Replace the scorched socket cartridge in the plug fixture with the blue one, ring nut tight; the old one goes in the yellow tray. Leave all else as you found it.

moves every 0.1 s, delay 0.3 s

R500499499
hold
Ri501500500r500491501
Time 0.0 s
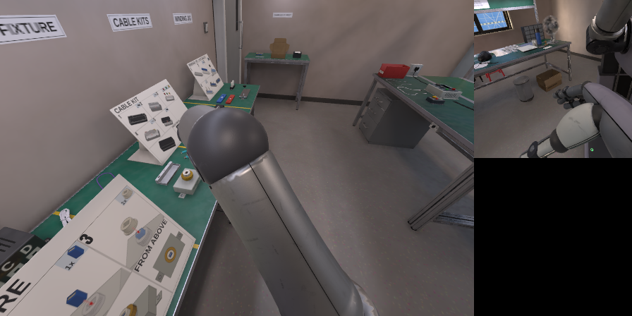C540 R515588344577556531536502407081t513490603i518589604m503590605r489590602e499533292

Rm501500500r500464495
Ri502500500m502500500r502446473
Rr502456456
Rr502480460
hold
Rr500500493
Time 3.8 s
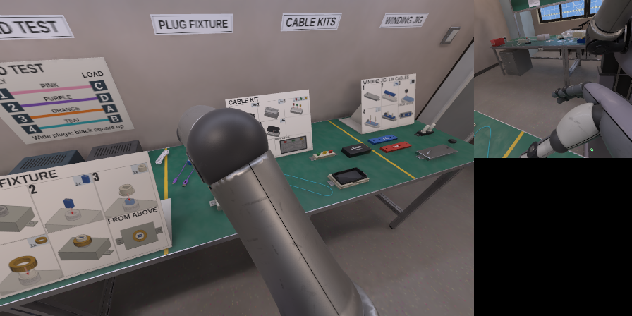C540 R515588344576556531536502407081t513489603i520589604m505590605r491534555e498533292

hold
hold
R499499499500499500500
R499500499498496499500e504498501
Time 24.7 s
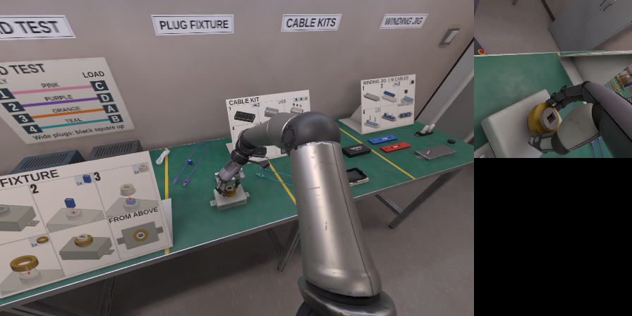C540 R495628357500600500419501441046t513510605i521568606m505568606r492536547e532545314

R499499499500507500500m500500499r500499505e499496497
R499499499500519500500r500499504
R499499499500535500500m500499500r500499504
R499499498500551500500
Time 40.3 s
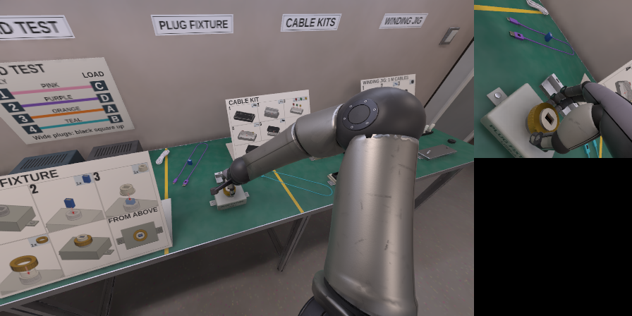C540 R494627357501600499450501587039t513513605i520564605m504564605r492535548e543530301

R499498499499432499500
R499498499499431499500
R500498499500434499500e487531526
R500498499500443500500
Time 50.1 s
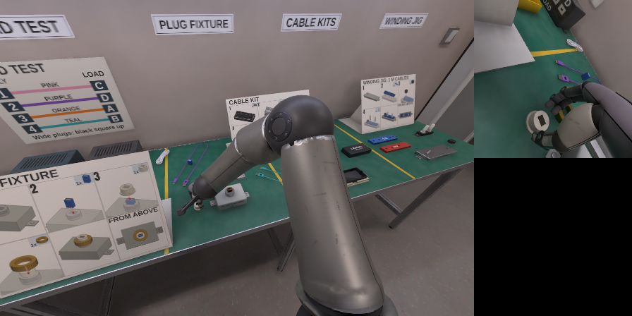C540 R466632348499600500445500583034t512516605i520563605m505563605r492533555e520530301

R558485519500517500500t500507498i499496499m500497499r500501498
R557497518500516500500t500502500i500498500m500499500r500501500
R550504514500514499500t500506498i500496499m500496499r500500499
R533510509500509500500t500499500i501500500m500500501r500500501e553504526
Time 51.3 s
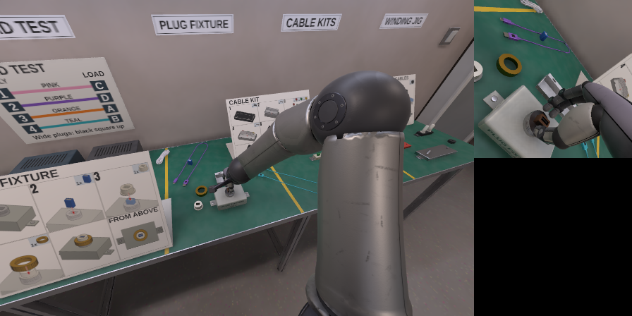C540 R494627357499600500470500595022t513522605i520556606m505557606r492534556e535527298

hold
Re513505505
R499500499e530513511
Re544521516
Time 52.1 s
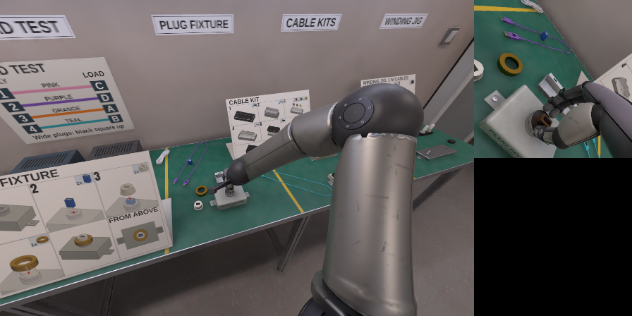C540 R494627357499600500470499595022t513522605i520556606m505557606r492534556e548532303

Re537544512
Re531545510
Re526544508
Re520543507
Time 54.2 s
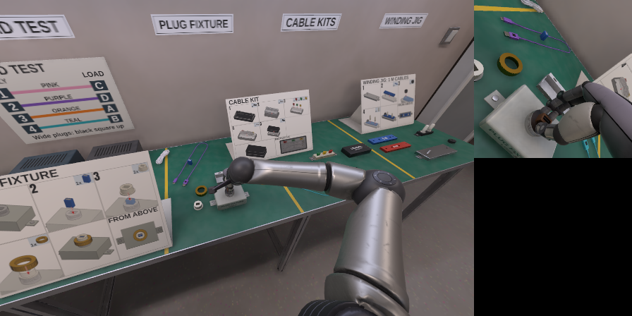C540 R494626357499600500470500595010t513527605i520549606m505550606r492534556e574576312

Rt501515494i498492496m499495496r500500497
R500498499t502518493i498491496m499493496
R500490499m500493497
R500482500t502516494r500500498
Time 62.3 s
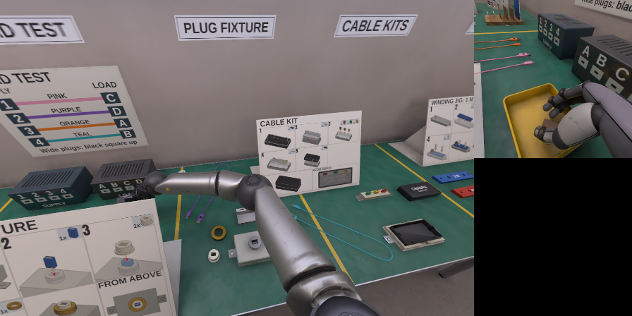C540 R407634329465577446423510563022t512522604i520557606m505557605r492534554e512588321

hold
R502495502
R504489505
R509480507
R515474507500501500500t500499500i500501499m500501500r500500499
R526467510500503498500
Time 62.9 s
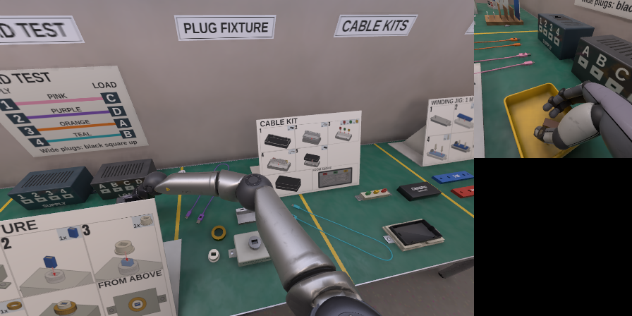C540 R407634329465577446423510563022t512522604i520557606m505557605r492534557e513587321

R537464513501505496500i500501500m500501500
R550469520502511493500
R558479525504518490500
R562488529505524487500
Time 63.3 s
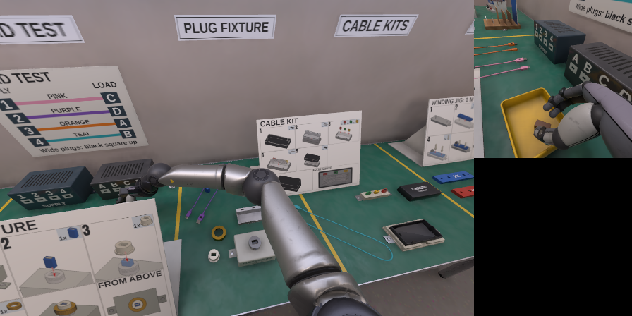C540 R413625333465577447424510565024t512521604i520558605m505558605r492534556e521581323

R561493530505526485500
R556497528505527484500
R550501526506528483500
R542505522506529482500
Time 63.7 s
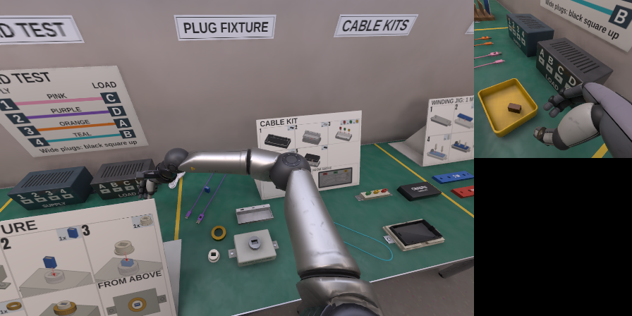C540 R433618342464583458442515580024t512521604i520558606m505558605r492534556e537570323

R536507520506529482500e500485496
R532508518506529483500e493489498
R531509518507529483500e489492499
R531509517507529483500
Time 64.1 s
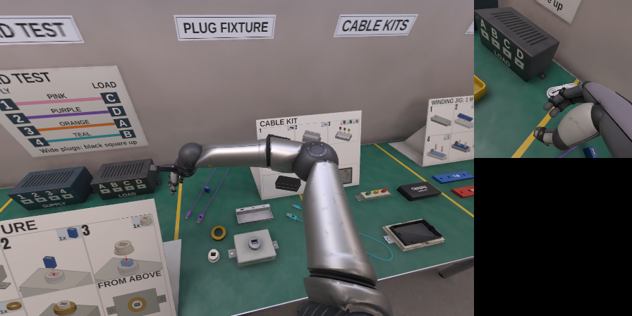C540 R450619352470592475475518595024t512521604i520558606m505558605r492534556e542562321

R530509517506529483500
R528508516506527484500
R525508515505524485500
R519506512504519488500
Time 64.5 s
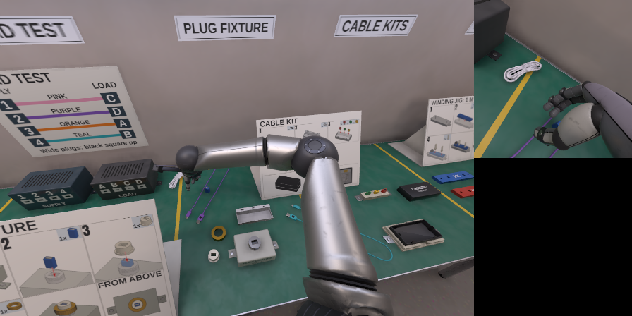C540 R462623359483598490512512599024t512521604i520558606m505558605r492534556e538560321

R514504508503514491500
hold
hold
hold
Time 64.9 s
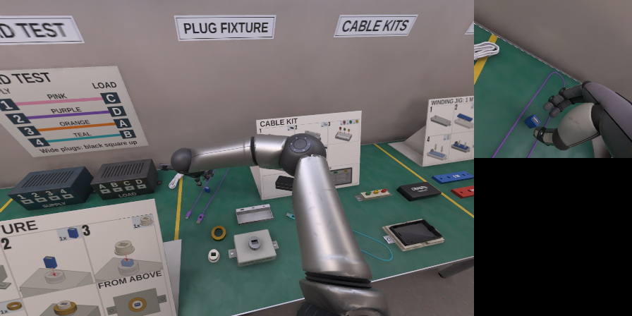C540 R471625364497600498540503592024t512521604i520558606m505558605r492534556e532560321

hold
R499506500t501501500i500499500
R498513501501501500500m500499500
R498520502
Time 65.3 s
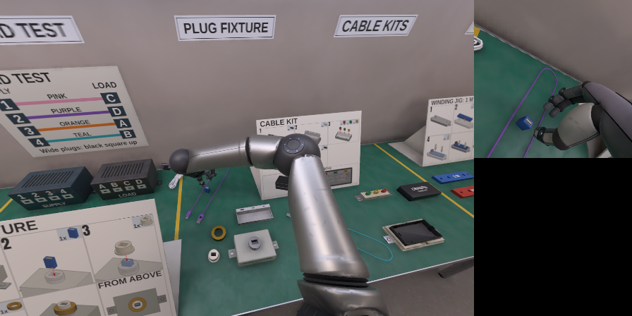C540 R472626365500600500544500590024t512521604i520558606m505558605r492534556e531560321

R498521501
R498520500
R499516499
R500510499
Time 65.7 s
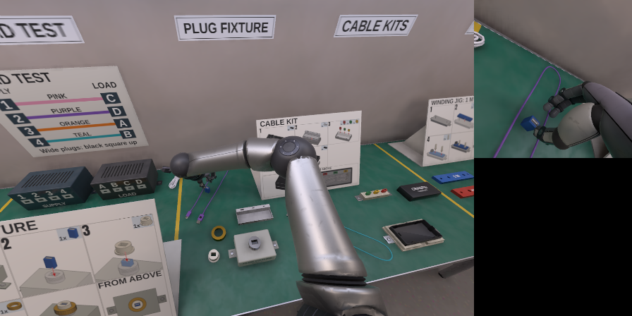C540 R472632366500600500545500589023t513522604i520557606m505557605r492534556e530562322

R500504499
hold
Rt500504500i500495500m500496500
Rt500505500i500494500m500495500
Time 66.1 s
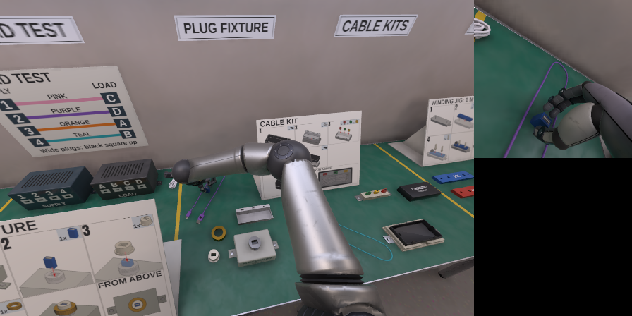C540 R472636366500600500545500589023t513522604i520557606m505557605r492534556e529564322

Ri500494500m500495500
Rt500504500i500494500m500495500
Rt500504500i500494500m500495500
Rt500504500i500493500m500495500
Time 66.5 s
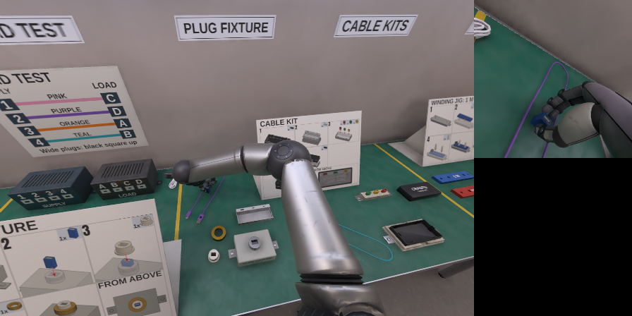C540 R472636366500600500545500589014t513526604i520552606m505553605r492534556e529564322

Rt500502499i499497499m500499499
Rt500508497i498496498m500497498r500500499
Rt501514495i498494497m499495497r500500497
Rt502517494i498493497m499494497
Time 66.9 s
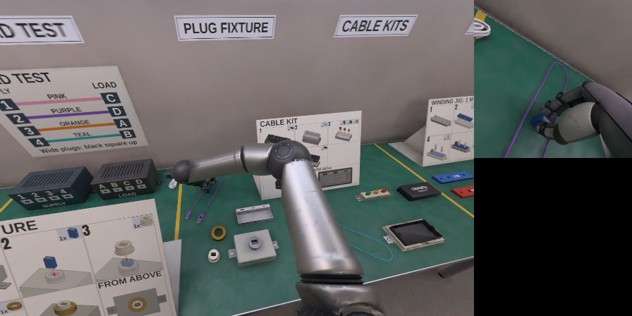C540 R472636366500600500545500589009t513527605i521548607m506549606r492534556e529564322

Ri499492497m499493497
Rr500500498
Rr500500498
Rr500500498
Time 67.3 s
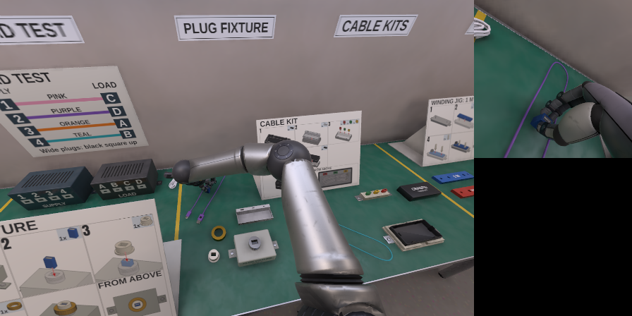C540 R472636366500600500545500589007t512529604i520548606m505549605r492534553e529564322

hold
Rr500500498
R499498499
R499491499
R500481499i498491497r500501498
R502465497502498501500
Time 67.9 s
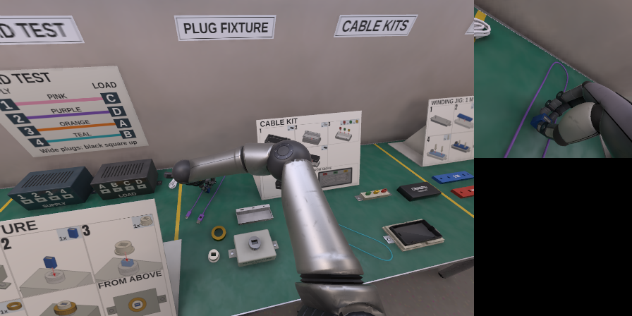C540 R472636366500600500545500589007t512529604i521548606m505549605r492534550e529564322

R507454494505494501500
R515453490511487502500
R523461485517481504500r500501499e554482489
R528470482520476504500e565491487
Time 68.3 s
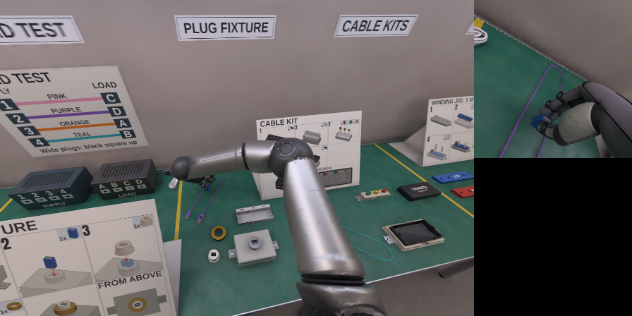C540 R472629366500600501544499590007t512528604i521547606m505549605r492535548e532559321

R530475480521474504500
R531479479520473501500
R532482478519472498500
R531486478517473495500
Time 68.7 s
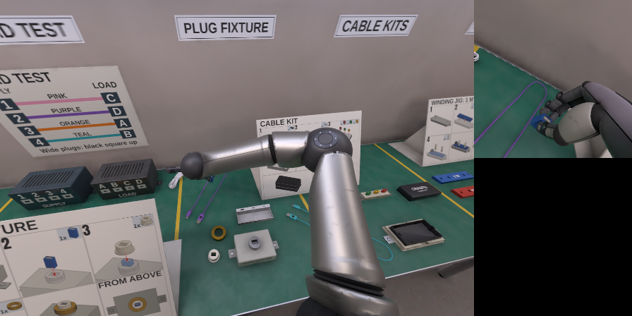C540 R480615362493598520523482596007t512528604i521547606m505549605r492536547e552555317

R529489480515476494500
R523493484511481494500
R516495488508487495500
R508497493504493497500
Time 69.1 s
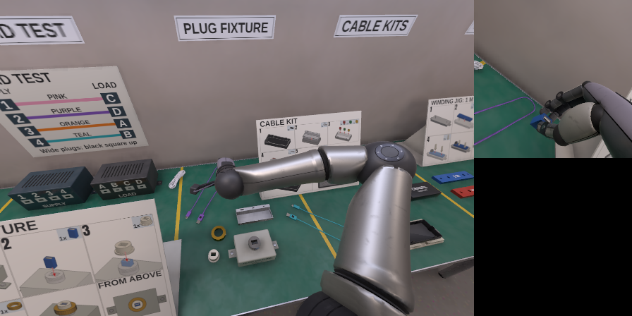C540 R491609356485591538490460591007t512528604i521547606m505549605r492536547e575562307

R502499497502497499500
hold
R499500500
hold
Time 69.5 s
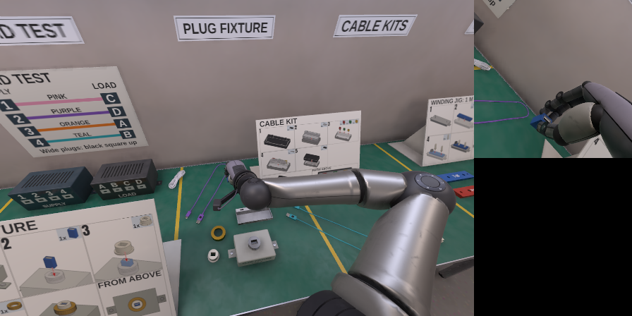C540 R496608352484588544475453585007t512528604i521547606m505549605r492536547e584569302

B499500500
B493503497
B480508493
Rt503515495i497491496r500501500 B466513487
B454517483
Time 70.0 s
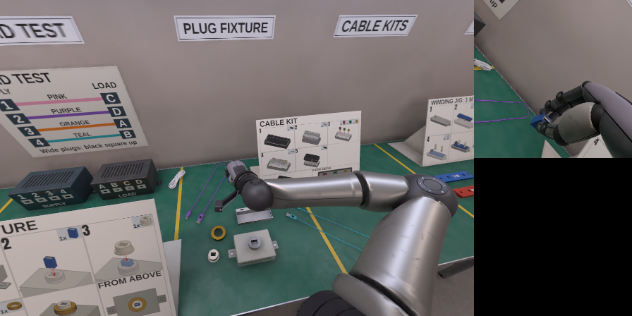C540 R496608352483588544475453585007t512528604i521547606m505549605r492536547e584569301

B446521480
B442523478
B443522478
B448520480
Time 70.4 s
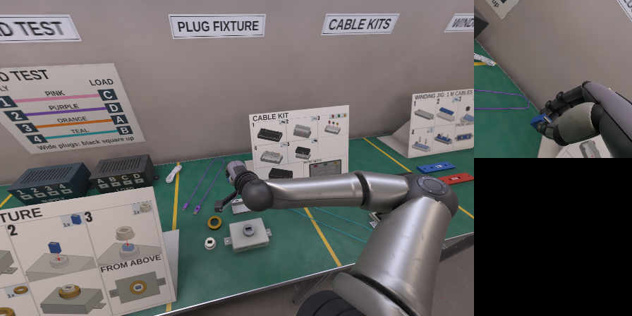C540 R496608351483588544475453585007t513528604i520547606m505549605r492536547e585569297

B456517483
B468513487
B482507493
hold
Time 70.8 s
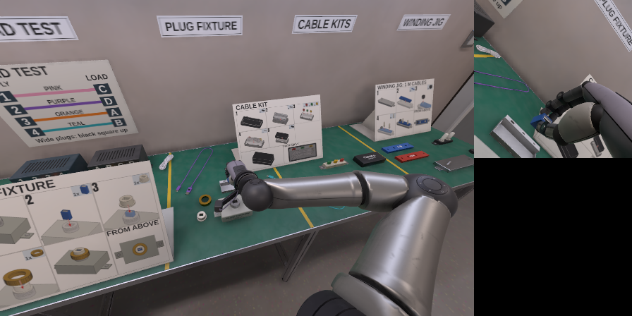C540 R496607352483588544475453584007t513528604i520547606m505548605r492537547e584569300

hold
hold
hold
R499498497
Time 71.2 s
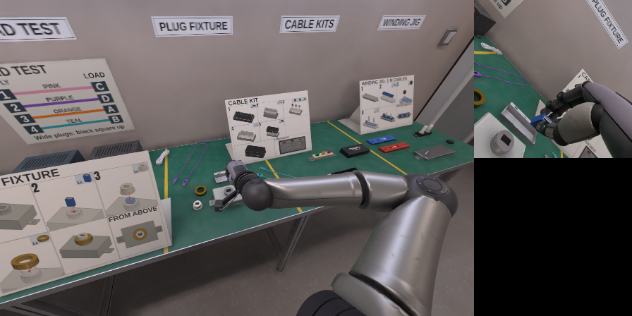C540 R496608352483588544475453584007t513528604i520547606m505548605r492537547e584569302

hold
hold
hold
R498501501496500498500
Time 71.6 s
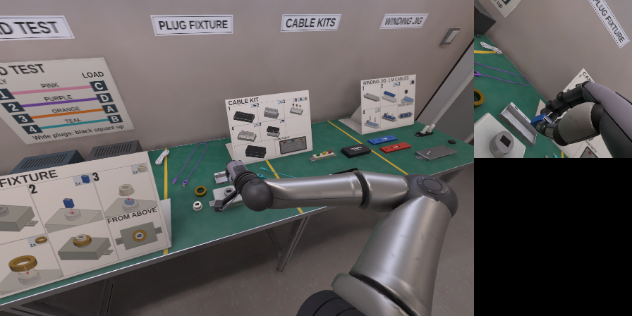C540 R496608352483588544475453584007t513528604i520547606m505548605r492537547e584569302

R497502503492500497500
R496504508485500494500
R495506510479500492500
R494506512474500490500
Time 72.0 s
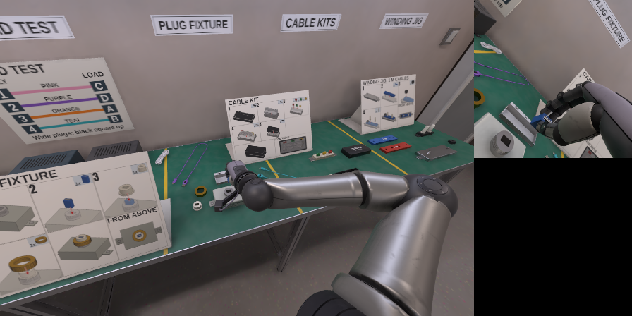C540 R496608352484589542474455586007t513528604i520547606m505548605r492537547e583568302

R493506512474500490500
R494504510478500492500
R495504507484500495500
R497502503491500497500
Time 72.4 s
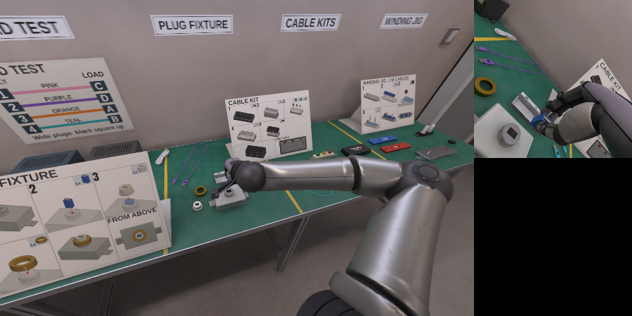C540 R495611355494598518471481594007t513528604i520547606m505548605r492537547e576559306

hold
hold
Rt501515495m500495498
hold
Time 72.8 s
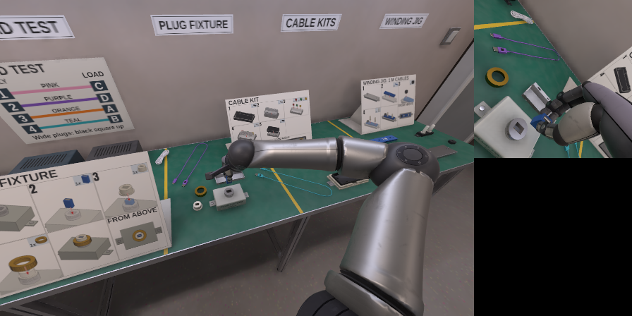C540 R494612357500600500470500596007t513528604i520547606m505548605r492537547e571555308

R500501499
R499506499
R499513499
R499517499
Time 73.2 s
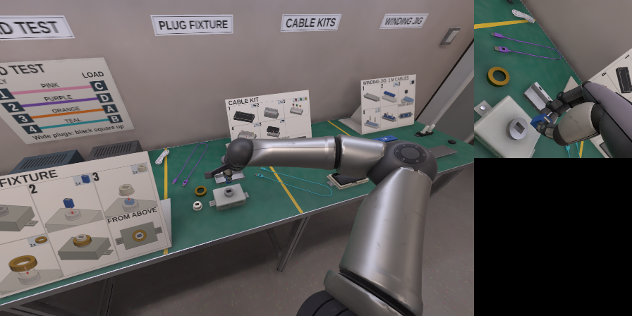C540 R494612357500600500470500596007t512528604i520547605m505549605r492537547e571555308

R499518498
R499513498
hold
hold
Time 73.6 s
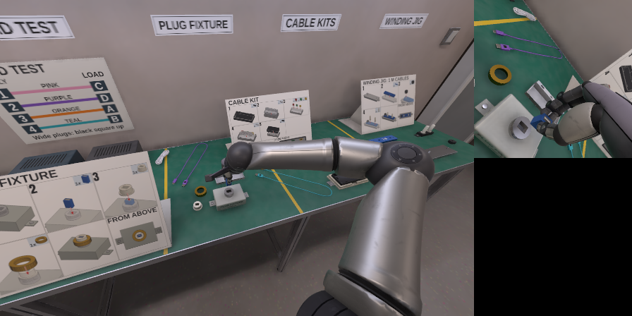C540 R494616357500600500470500596007t512528604i519547605m505549605r492537547e570556309

hold
R500499500
R500501500501502500500
R500504500501503501500
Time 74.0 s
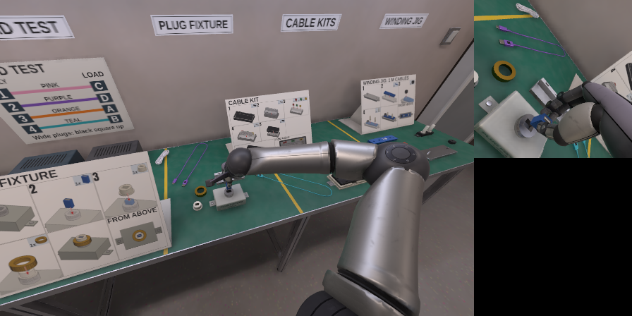C540 R494619357500600500470500596007t512528604i519547605m505549605r492537547e570556309

R499506499502504501500
R499507499502504501500
R499506499502504500500
R499506499
R499506499
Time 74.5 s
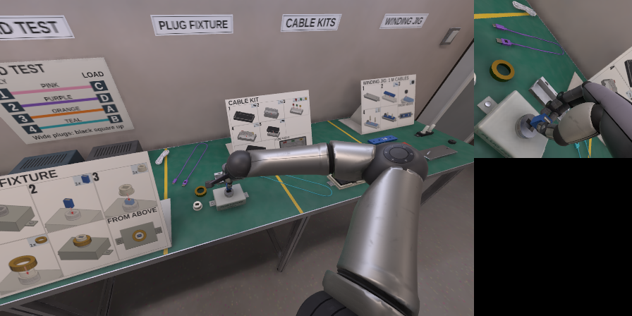C540 R494621357499600502474498597007t512528604i519547605m505549605r492537547e569557310

R499507499
R500507499
R500507499
R500506500
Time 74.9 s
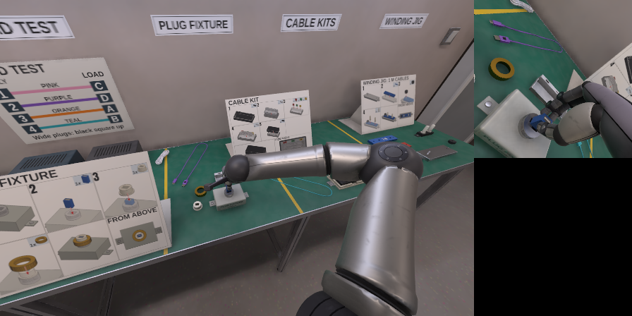C540 R494623357499600503477497597007t512528604i519547605m505549605r492537547e568557310

R499506500
R499506499
R499506499
hold
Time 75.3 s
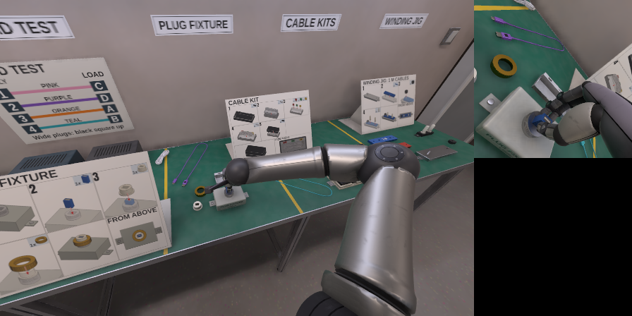C540 R494626357499600503477497597007t512528604i519547605m505549605r492537547e568558311

hold
Rt502514495i499492497
Rt501506498i500497499m500497499
Rt500499500i500501500m500501500
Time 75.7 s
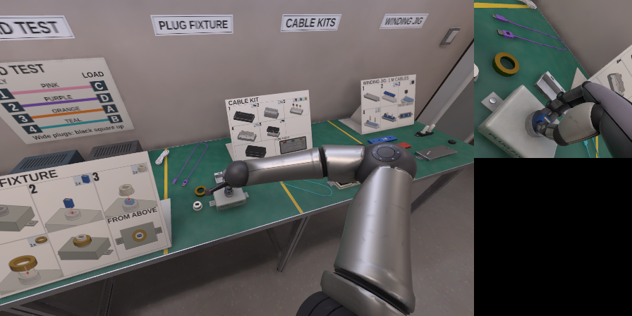C540 R494627357499600503477497597007t512528604i520547605m505549605r492537547e568558311

Rt500498500i499502500m500502500
Rt500497500i500503500m500503500
Rt500496500i500504500m500504500
Rt500493500i500507500m500506500r500499503
Rt500493501r500499504
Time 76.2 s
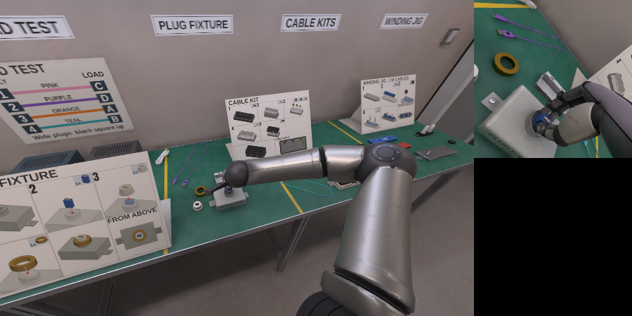C540 R494627357499600503477497597011t512527604i520549606m505550605r492537547e568558311

Rt501493501r500499504
Rt501496501r500499504
Rt500501500r500499504
R499495499t500503500
